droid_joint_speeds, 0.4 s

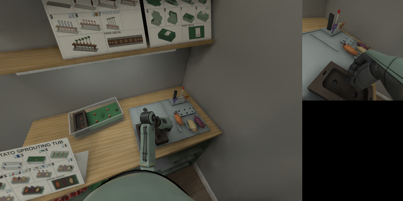R joints 15 8 114 -34 -103 61, 516 -225 55, 9 1 -100, 4 -100 -1, 8, tips 20 42 148, 31 69 150, 9 69 149, -13 48 75. Torso joints 676. Base. Camera 108 -22 798, 68 -19 -71, -27 -96 0

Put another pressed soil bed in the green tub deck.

[-0.09, 0.17, 0.22, -0.09, -0.27, -0.18, 1.00, 0.000, 0.000, 0.000, 0.000, 0.000, 0.000, 0.000, 0.000, 0.000, 0.000, 0.003, -0.007, 0.000, 0.000, 0.000, 0.000]
